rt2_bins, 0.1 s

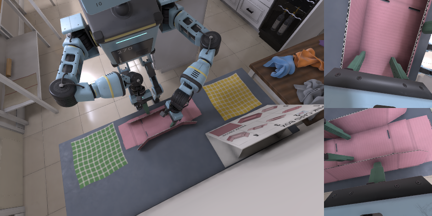R 477 -68 44, 54 1 -84, 2 -100 1, 0. L 565 28 17, 1 -31 -95, -100 -2 0, 70. Base. Camera 869 -93 819, -44 13 -89, 39 92 -6

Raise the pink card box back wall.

0 130 128 126 128 128 128 251 128 128 128 128 128 128 92 128 128 128
